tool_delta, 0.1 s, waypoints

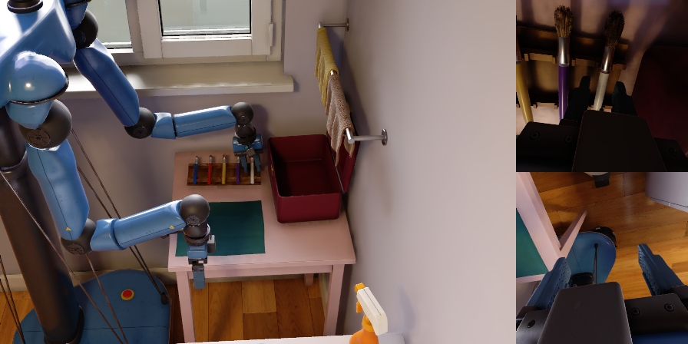R -157 1348 1147, 0 100 0, 5 0 -100, 94. L -21 1434 1668, 14 99 0, 99 -14 1, 32. Base. Camera 1468, 0 66 75, 100 0 0

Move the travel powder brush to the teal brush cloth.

R500500500 L499499502499500501468 B501500500
